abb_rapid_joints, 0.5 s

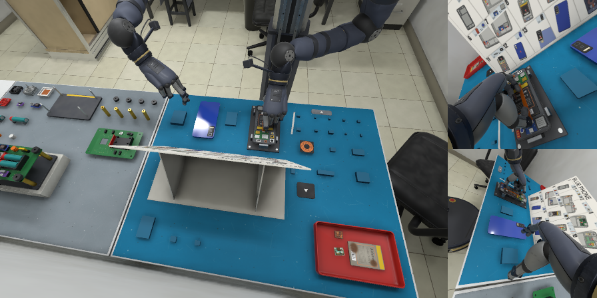R joints -17 53 2 107 85 -69 -68, 352 -331 113, 0 1 -100, 30 96 1, 94, tips 15 -8 124, 24 101 126, 6 102 125, -10 40 66, -21 39 60. L joints -11 6 -51 105 -35 -73 63, 327 -10 25, 1 -7 -100, -99 -15 0, 24, tips 16 -19 106, 16 -74 107, 6 -43 74, -10 -41 66, -22 -39 60. Torso joints 843. Base. Camera 803 6 649, -46 -18 -87, -27 96 -5
T_ROB_R: MoveAbsJ [-16.7,52.9,1.8,107.1,85.4,-68.6,-68.4], vmax, fine, tool0;
T_ROB_R: g_MoveTo 94.5;
T_ROB_R: Set_thumb [14.6,-8.1,124.2];
T_ROB_R: Set_index [23.8,101.0,125.6];
T_ROB_R: Set_middle [6.1,101.7,125.5];
T_ROB_R: Set_ring [-9.8,40.5,66.0];
T_ROB_R: Set_little [-21.5,38.7,59.7];
T_ROB_L: MoveAbsJ [-10.5,5.6,-50.5,105.5,-35.2,-72.9,63.5], vmax, fine, tool0;
T_ROB_L: g_MoveTo 24.3;
T_ROB_L: Set_thumb [16.3,-19.3,106.0];
T_ROB_L: Set_index [16.5,-73.7,107.0];
T_ROB_L: Set_middle [6.0,-43.4,74.2];
T_ROB_L: Set_ring [-9.8,-40.6,65.8];
T_ROB_L: Set_little [-21.5,-38.6,59.5];
Set_torso [843.0];
Set_base [0.0,0.0,0.0];

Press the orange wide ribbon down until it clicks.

T_ROB_R: MoveAbsJ [-16.2,52.9,1.4,106.6,85.5,-68.8,-68.5], vmax, fine, tool0;
T_ROB_R: g_MoveTo 94.6;
T_ROB_R: Set_thumb [14.6,-8.7,124.0];
T_ROB_R: Set_index [23.8,101.1,125.8];
T_ROB_R: Set_ring [-9.8,40.5,66.2];
T_ROB_R: Set_little [-21.3,38.7,59.7];
T_ROB_L: MoveAbsJ [-10.1,6.2,-50.5,103.5,-34.4,-70.5,63.5], vmax, fine, tool0;
T_ROB_L: g_MoveTo 25.2;
T_ROB_L: Set_thumb [17.2,-19.3,107.0];
T_ROB_L: Set_index [15.6,-75.5,108.6];
T_ROB_L: Set_middle [6.0,-43.5,74.3];
T_ROB_L: Set_ring [-9.9,-40.8,65.8];
T_ROB_L: Set_little [-21.3,-38.6,59.6];
